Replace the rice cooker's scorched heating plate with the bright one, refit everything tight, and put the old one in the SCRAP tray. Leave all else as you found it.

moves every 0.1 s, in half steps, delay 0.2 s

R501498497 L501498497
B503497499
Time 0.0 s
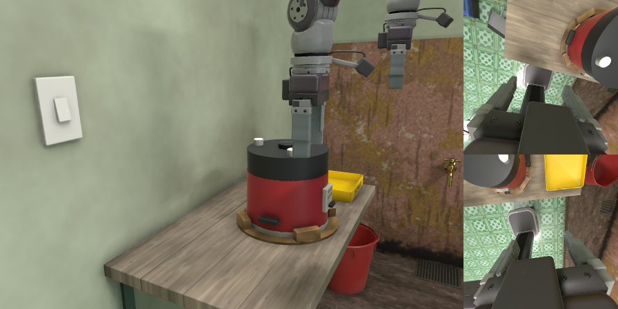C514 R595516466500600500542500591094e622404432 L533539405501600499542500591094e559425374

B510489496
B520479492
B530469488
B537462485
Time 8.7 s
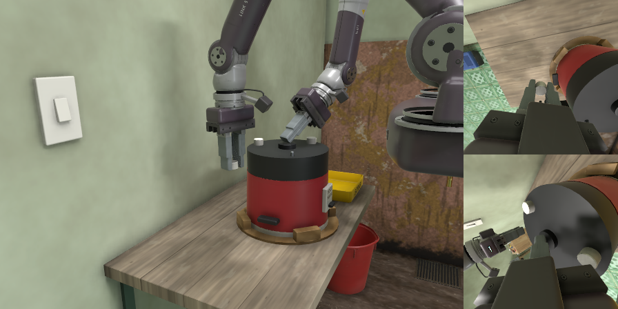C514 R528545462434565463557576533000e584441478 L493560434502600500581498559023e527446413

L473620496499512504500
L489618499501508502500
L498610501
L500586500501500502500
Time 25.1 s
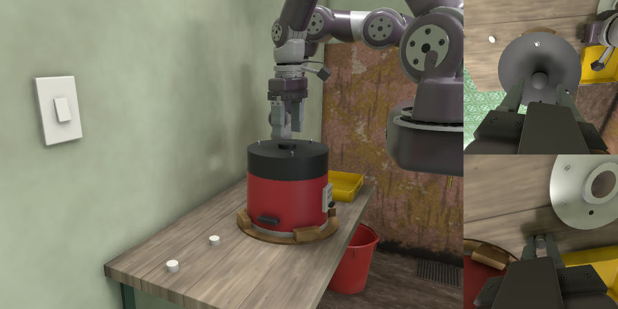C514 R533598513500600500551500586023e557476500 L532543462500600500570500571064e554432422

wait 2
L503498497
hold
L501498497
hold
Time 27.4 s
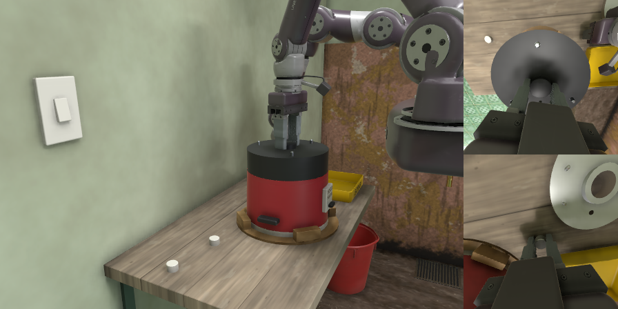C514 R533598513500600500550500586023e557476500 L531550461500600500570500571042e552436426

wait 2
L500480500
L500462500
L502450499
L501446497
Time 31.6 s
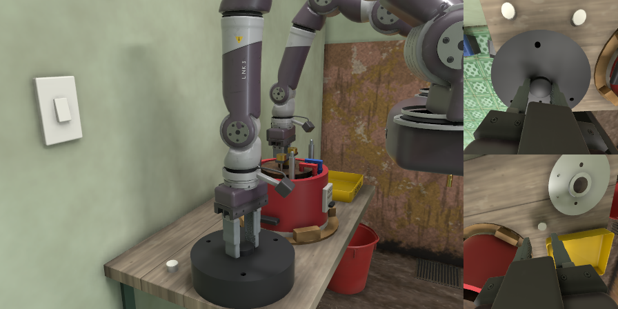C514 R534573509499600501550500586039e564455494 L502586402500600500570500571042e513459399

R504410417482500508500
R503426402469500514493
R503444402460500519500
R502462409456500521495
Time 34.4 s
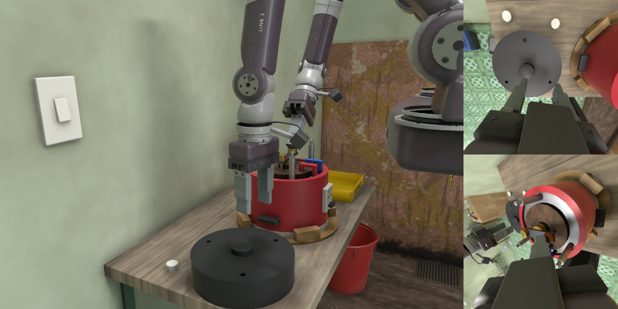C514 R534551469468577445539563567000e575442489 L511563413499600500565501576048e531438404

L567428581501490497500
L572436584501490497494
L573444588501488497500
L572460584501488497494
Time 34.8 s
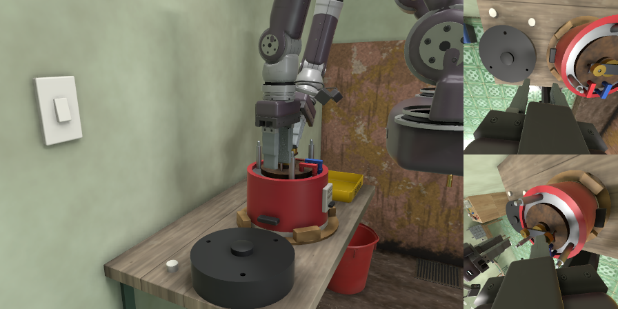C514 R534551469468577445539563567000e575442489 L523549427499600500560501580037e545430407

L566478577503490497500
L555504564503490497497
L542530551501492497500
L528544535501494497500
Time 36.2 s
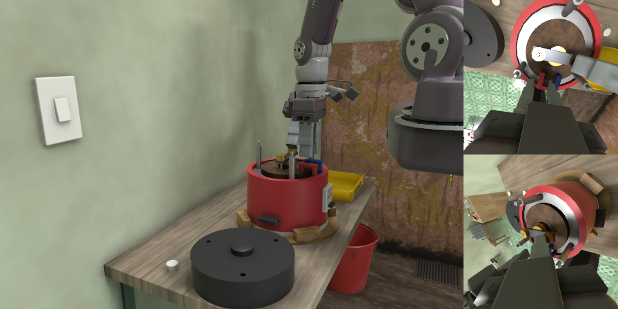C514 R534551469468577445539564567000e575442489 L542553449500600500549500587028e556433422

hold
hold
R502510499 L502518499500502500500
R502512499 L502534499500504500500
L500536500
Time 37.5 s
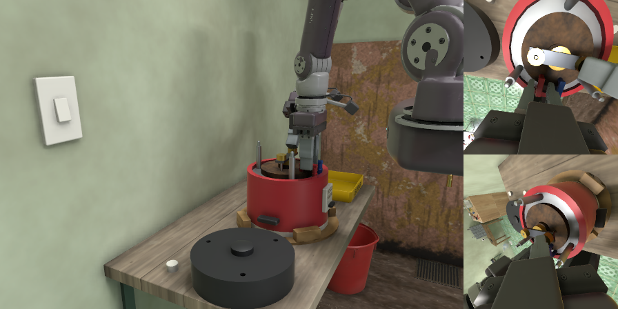C514 R534551469467577445539564567000e575442490 L542560449500600500551500586010e554438427

L501496502
L501490502
L501486502
L501480502
L501486502
hold
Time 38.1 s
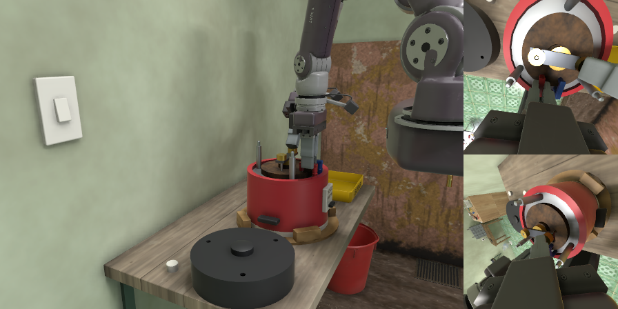C514 R534551469468577445539564567000e575442490 L542558449500600500551500586010e555436426

hold
hold
hold
hold
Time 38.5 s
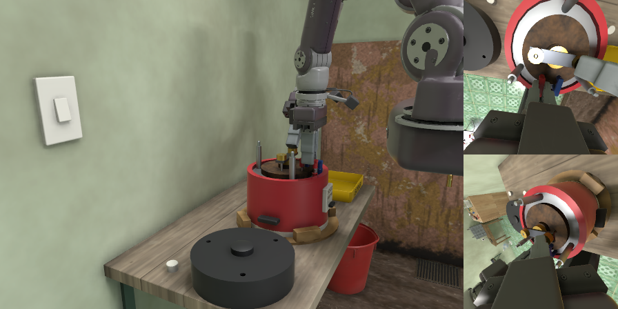C514 R534551469467577445539564567000e575442490 L542557450500600500551500586010e555436425

L497500499
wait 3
R501494497 L498478501
R503478497507500496510 L493452498
R508470493514500491507 L477430495
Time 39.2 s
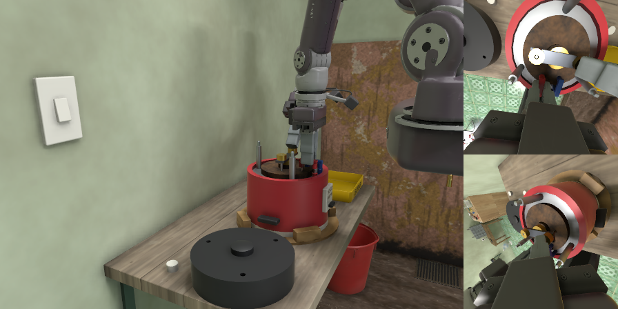C514 R534551469468577445539564567000e575442489 L542557449500600500551500586010e555435424

R517476488525500486512 L458422488
R525488479534500481500 L429428483
R529496474537500479514 L403442481
R531502473539500479500 L384464481
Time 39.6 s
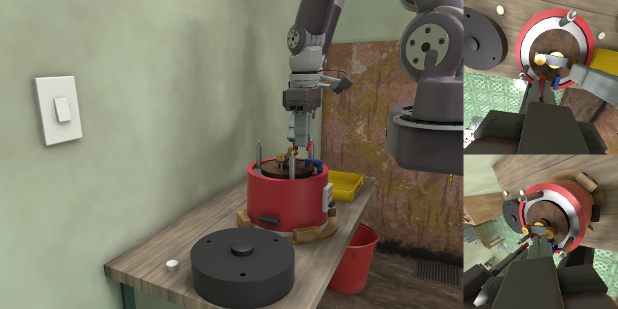C514 R536546467474586455544552574004e579434480 L535543449500600501551499586010e556427414

R531508473541498476520 L377484479
R530514475539500477500 L375506480
R527518479535500480514 L377522479499498503500
R521520487529500484500 L384542479
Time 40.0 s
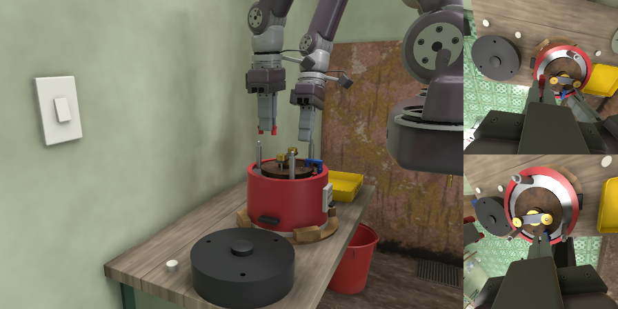C514 R542547461490598481549521585023e580430467 L512536446501600501551499586010e544430412

R515518495520500489500 L391556481
R508512499511500494500 L400572485
L409584486
L422598486
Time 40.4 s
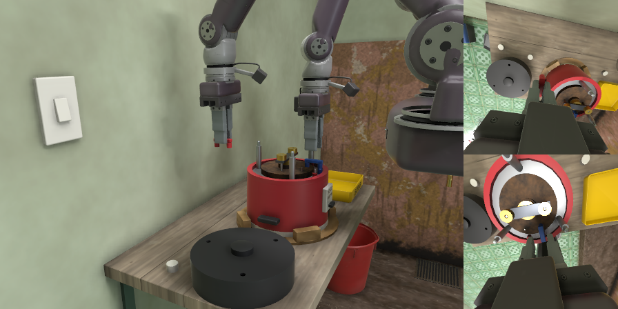C514 R546551458500600499550501587027e577432460 L487546442501600500550499587010e527443414

R503498501 L435606488
L451614491
L462618494
L475616495
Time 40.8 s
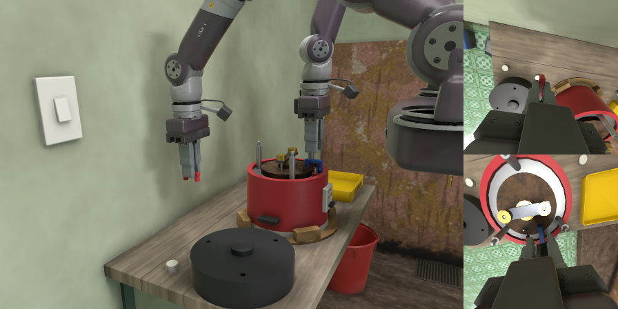C514 R546552459500600500550500587027e577432460 L472566440501600500550499587010e514463416

L486608496
L495584497
L500558500
L502536499
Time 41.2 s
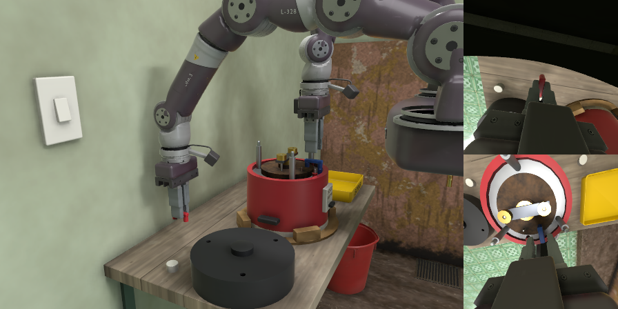C514 R546552459500600500550500587027e577432460 L467589439501600500550499587010e508482418

L502524499
L502512499
hold
hold
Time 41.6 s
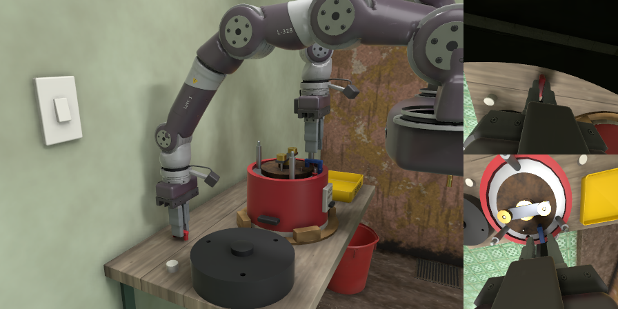C514 R546552459500600500550500587027e577432460 L466596439500600500550500587010e507486418

hold
hold
L504500501
L506500500
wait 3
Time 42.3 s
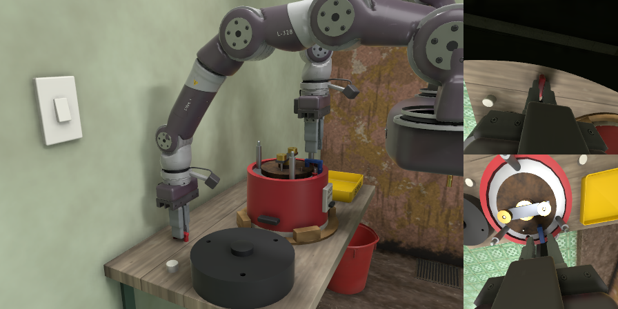C514 R546552459500600500550500586027e576432460 L467597439500600500550500587010e507487418

L503502501
hold
L502504499
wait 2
L502504499500500500517
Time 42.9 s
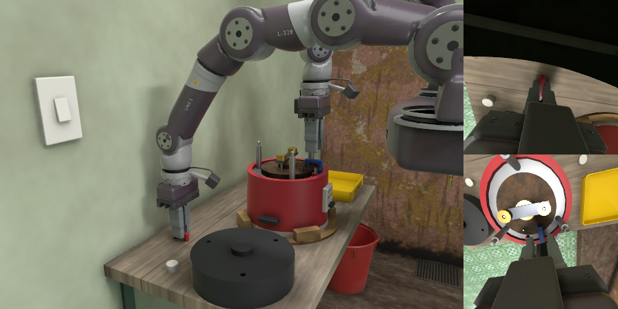C514 R546552459500600500550500587027e576432460 L467597439500600500550499587010e507487418

hold
hold
hold
L504486501
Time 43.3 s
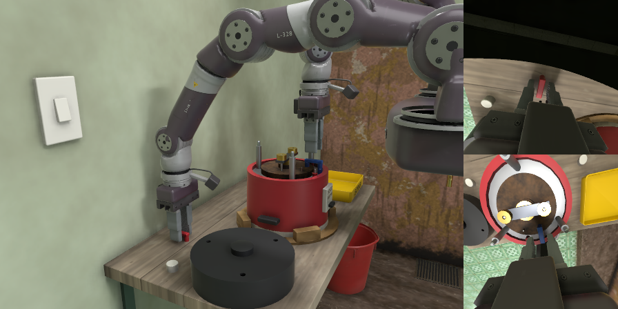C514 R545552459500600500550500586027e576432460 L467598439501600500550499587027e507488418

L504466501
L502440499
L502416499
L502396499
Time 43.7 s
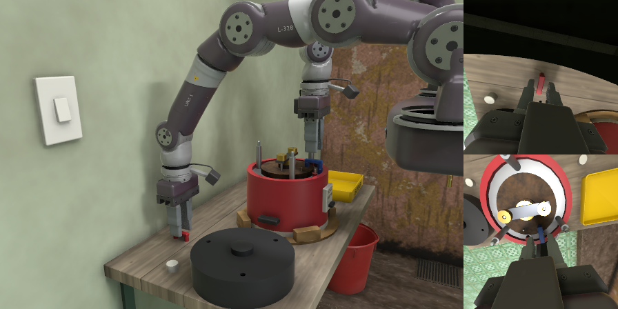C514 R546552459500600500550500587027e577432460 L467591439500600500550499587027e508482418

L503384501
L509388501500500500497
L522402503
L546418510505500496495
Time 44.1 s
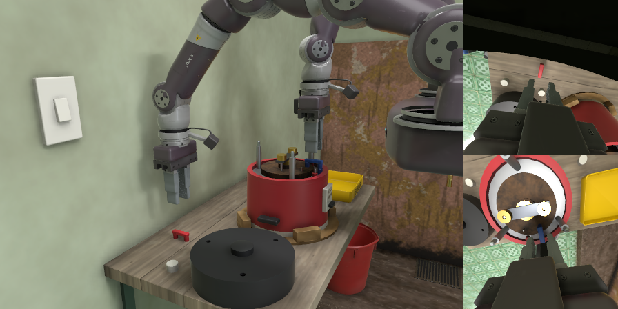C514 R546552459500600500550500586027e576432460 L467569439500600501550499587025e513464415

L576432521515500489500
L602444529524500484495
L616456533528502482500
Re500500500 L625466535532502481495e540444487
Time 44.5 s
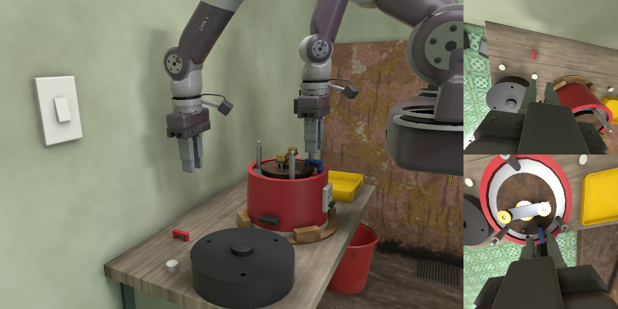C514 R546552459500600500550500586027e576432460 L481555443505599510549488586015e522449413

L627474534533500479500
L628482536535500478500
L628488536537502477500
L614492532535502480490
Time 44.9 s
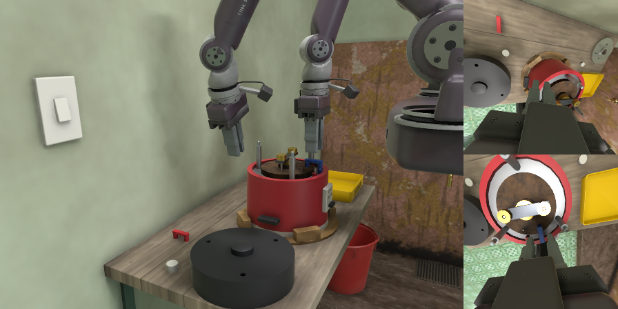C514 R546552459500600500550500587027e576432460 L507549450518593532546463580010e531439410

L590496525532502481500
L563502517525500486500
L533510512518500490500
L515516506511500494500
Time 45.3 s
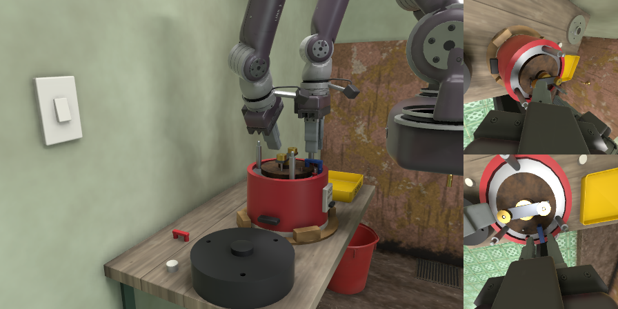C514 R546552459500600500550500586027e576432460 L526549455529581551541441570000e533439409

L507518502
L504514499
L504506499
L504506499
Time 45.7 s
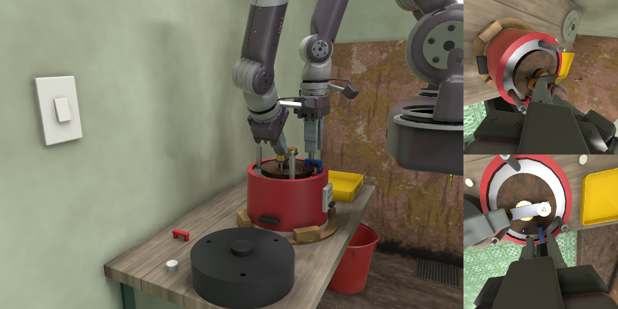C514 R546552459500600500550500586027e576432460 L527552455531578555539437567000e531442410

hold
hold
R502516499 L504510499
R503534501 L504512499
R503538501
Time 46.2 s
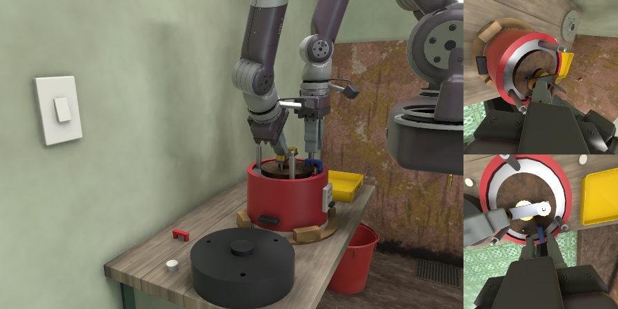C514 R546552459500600500550500586027e576432461 L527552455532577555539437567000e531443410

R502528499
R502514499
R500504500501498502500
hold
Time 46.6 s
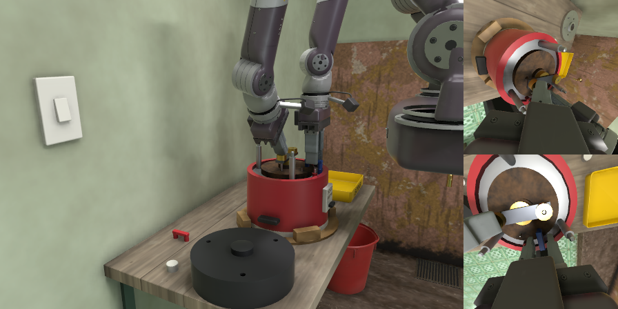C514 R546559459500600500550500586027e571437460 L527552455532577555539436566000e530443410

R502498499500500500473
hold
hold
hold
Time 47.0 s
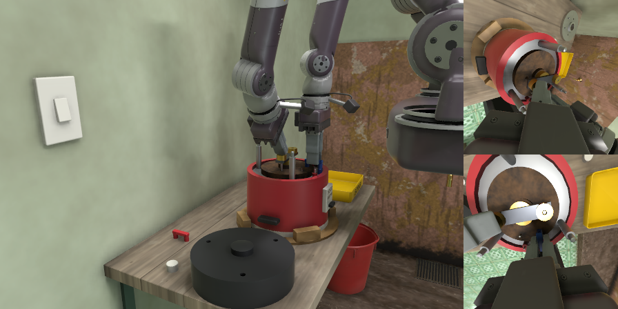C514 R546559459500600500550500587010e571437460 L527552455532577555539436566000e530443410

hold
R500494500
R500488500
R500484500
R500478500
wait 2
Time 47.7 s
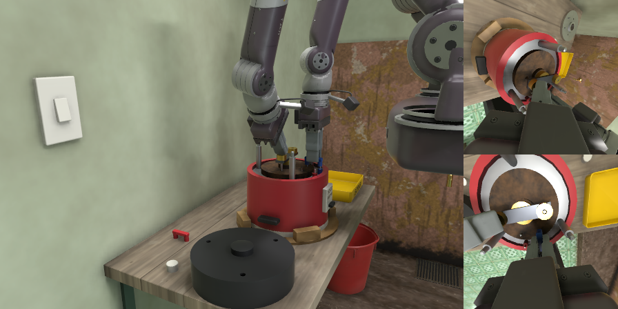C514 R546557459500600500550500587010e572435460 L527552455532577555539436566000e530443410

hold
hold
R499476503500494500500 L504494499498502501500
R494454508500486500500 L504478499497506505510
R481442525500476500500 L502474499502520518506
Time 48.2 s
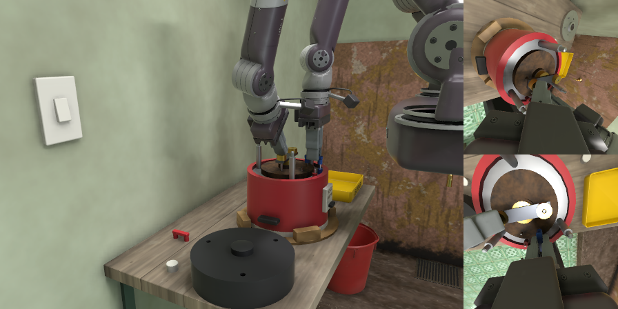C514 R546556459500600500549500587010e574434460 L527552455532577555539436567000e531443410

R466442543500466500500 L504482499504536530500
R446456566500458500500 L504490499503552541500
R429476585500450500500 L500492500503562547509
R421502593500448500500 L500496500503568547500
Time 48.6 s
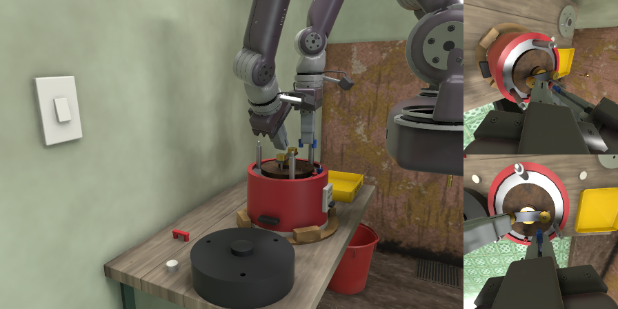C514 R540545465500600500531500595010e579430466 L528548455530581551560443556002e536438409

R419524594503448501500 L500496500502570546507
R426548590503450501500 L502496499500572544500
R433566583501454504500 L503496497499574542504
R442586572501458504500 L503498497498574539500
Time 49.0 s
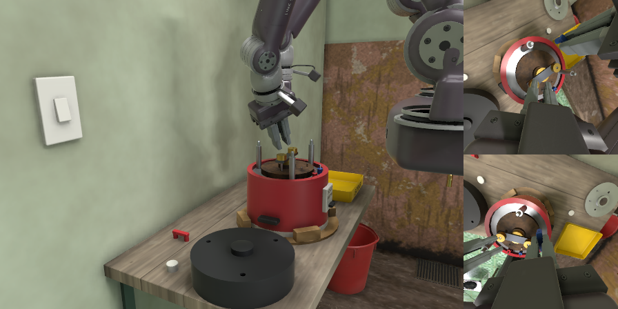C514 R526545482501600499499501600010e572436474 L527547455524588541591465521014e540436410

R449600561503462503500 L502500499497574535505
R459612547503468501500 L502500499494576534500
R470618535501474502500 L501498497494578532503
R480620523501478504500 L501498497492578528500
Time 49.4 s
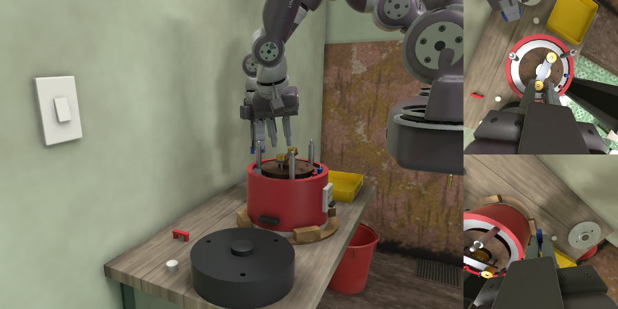C514 R512564500501600499465501594010e556460486 L527547455517595528592495462023e546434413

R490612514501484504500 L501500497490578527505
R496588506501490504500 L503500497489580525500
R501562502 L503500497488580521503
R502540499501498502500 L501500496487576517500
